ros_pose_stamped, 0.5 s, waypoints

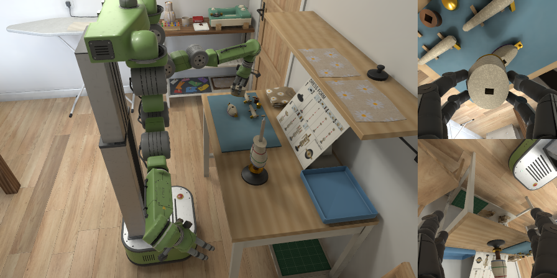R 178 -568 121, 36 37 -86, -64 76 6, 126, tips 18 -74 147, 18 74 147, -18 74 147, -18 -74 147. L 534 316 149, -22 4 -98, -55 -83 9, 55, tips 19 35 146, 18 -36 147, -18 -34 147, -18 35 147. Base. Camera 154 -1090 1049, 11 74 -67, 99 -14 1
right_pose: {position: {x: 0.1777, y: -0.5677, z: 0.1208}, orientation: {x: -0.323, y: 0.908, z: 0.118, w: 0.239}}
right_gripper: {position: 0.1261}
right_thumb: {thumb_x: 0.0184, thumb_y: -0.0738, thumb_z: 0.1467}
right_index: {index_x: 0.0184, index_y: 0.0737, index_z: 0.1467}
right_middle: {middle_x: -0.0184, middle_y: 0.0737, middle_z: 0.1467}
right_ring: {ring_x: -0.0184, ring_y: -0.0737, ring_z: 0.1467}
left_pose: {position: {x: 0.5339, y: 0.3162, z: 0.1487}, orientation: {x: 0.951, y: -0.290, z: -0.111, w: 0.014}}
left_gripper: {position: 0.0554}
left_thumb: {thumb_x: 0.0187, thumb_y: 0.0354, thumb_z: 0.1464}
left_index: {index_x: 0.0184, index_y: -0.0359, index_z: 0.1465}
left_middle: {middle_x: -0.0184, middle_y: -0.0340, middle_z: 0.1466}
left_ring: {ring_x: -0.0184, ring_y: 0.0350, ring_z: 0.1467}
base: {forward: 0.0000, left: 0.0000, turn_left: 0.000}

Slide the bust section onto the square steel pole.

right_pose: {position: {x: 0.1778, y: -0.5674, z: 0.1210}, orientation: {x: -0.323, y: 0.908, z: 0.118, w: 0.240}}
right_index: {index_x: 0.0184, index_y: 0.0736, index_z: 0.1467}
right_middle: {middle_x: -0.0184, middle_y: 0.0736, middle_z: 0.1467}
right_ring: {ring_x: -0.0184, ring_y: -0.0736, ring_z: 0.1467}
left_pose: {position: {x: 0.5535, y: 0.2100, z: 0.1998}, orientation: {x: 0.771, y: -0.633, z: -0.067, w: 0.021}}
left_gripper: {position: 0.0406}
left_thumb: {thumb_x: 0.0186, thumb_y: 0.0264, thumb_z: 0.1449}
left_index: {index_x: 0.0184, index_y: -0.0232, index_z: 0.1445}
left_middle: {middle_x: -0.0184, middle_y: -0.0223, middle_z: 0.1444}
left_ring: {ring_x: -0.0184, ring_y: 0.0226, ring_z: 0.1445}
base: {forward: -0.0001, left: 0.0001, turn_left: 0.000}
